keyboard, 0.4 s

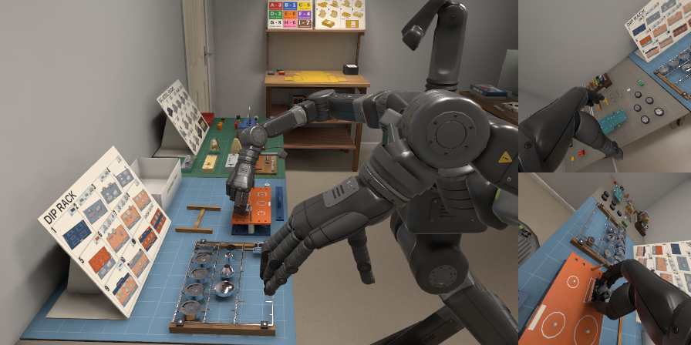R -53 618 1091, -15 99 2, -19 0 -98, 30, tips 15 24 124, 24 70 125, 6 67 125, -10 43 56, -22 42 51. L 74 317 394, 0 100 0, 100 0 -3, 96, tips 15 12 123, 21 -106 124, 4 -106 125, -13 -107 122, -28 -104 102. Base. Camera 687, 0 42 91, 100 0 0

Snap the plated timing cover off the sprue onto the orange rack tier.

R> d2 f2 x16
